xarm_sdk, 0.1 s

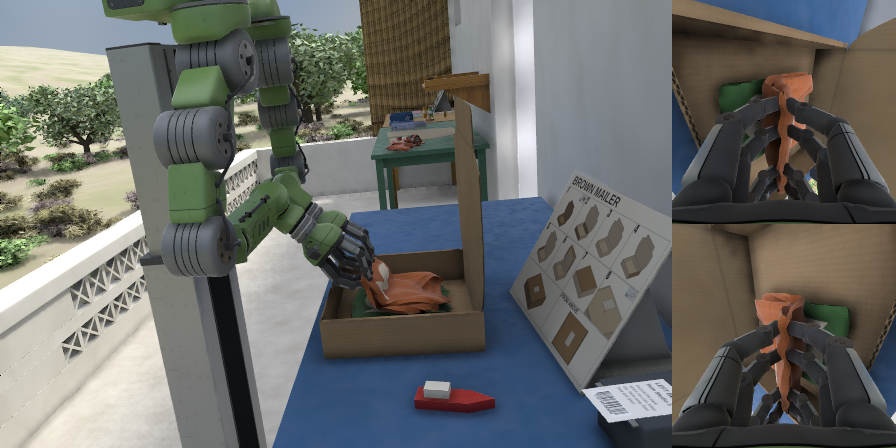R 281 -64 106, 72 0 -70, -70 -1 -72, 2, tips 19 -8 148, 18 10 146, -18 10 146, -18 -8 147. L 281 48 106, 72 0 -69, 69 0 72, 2, tips 18 7 147, 18 -11 147, -18 -8 146, -18 9 147. Base. Camera 397 -1215 544, -14 95 -26, 99 11 -12
right.set_servo_cartesian([280.9, -63.6, 105.6, -134.1, -0.3, -89.7])
right.set_gripper_position(14)
right.move_thumb(18.7, -7.8, 148.0)
right.move_index(18.4, 10.3, 145.8)
right.move_middle(-18.4, 9.9, 146.2)
right.move_ring(-18.4, -7.6, 147.3)
left.set_servo_cartesian([281.1, 48.4, 105.5, 134.0, 0.0, 90.3])
left.set_gripper_position(10)
left.move_thumb(17.9, 6.9, 146.7)
left.move_index(18.4, -10.6, 146.6)
left.move_middle(-18.4, -8.2, 146.1)
left.move_ring(-18.4, 9.1, 146.8)
base.move(0.0, 0.0, 0.0)

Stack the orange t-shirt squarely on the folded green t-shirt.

right.set_servo_cartesian([276.7, -63.3, 103.3, -135.7, -0.3, -89.7])
right.set_gripper_position(0)
right.move_thumb(18.3, 23.3, 128.5)
right.move_index(18.4, -28.5, 121.0)
right.move_middle(-18.4, -27.9, 121.2)
right.move_ring(-18.4, 31.0, 119.1)
left.set_servo_cartesian([276.5, 47.7, 103.2, 136.1, -0.1, 90.3])
left.set_gripper_position(0)
left.move_thumb(18.3, -20.9, 128.9)
left.move_index(18.4, 29.3, 119.6)
left.move_middle(-18.4, 30.2, 119.4)
left.move_ring(-18.4, -29.4, 120.4)
